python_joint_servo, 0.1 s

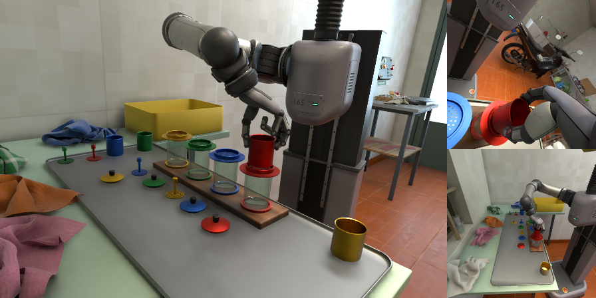R joints 109 35 72 102 -40 -68 -75, 389 17 161, 0 0 -100, -63 78 0, 45, tips 12 9 104, 20 66 105, 6 67 105, -8 36 47. Torso joints 753. Base. Camera 910 288 327, -78 -55 -30, -59 81 6
arm.servo_j([1.906, 0.611, 1.263, 1.784, -0.698, -1.181, -1.313])
arm.gripper.move(0.045)
arm.move_thumb(0.012, 0.009, 0.104)
arm.move_index(0.020, 0.066, 0.105)
arm.move_middle(0.006, 0.067, 0.105)
arm.move_ring(-0.008, 0.036, 0.047)
torso.move(0.753)
base.move(0.000, 0.000, 0.000)

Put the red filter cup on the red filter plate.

arm.servo_j([1.891, 0.612, 1.250, 1.790, -0.712, -1.162, -1.323])
arm.gripper.move(0.030)
arm.move_thumb(0.013, 0.026, 0.102)
arm.move_index(0.020, 0.059, 0.104)
arm.move_middle(0.005, 0.057, 0.103)
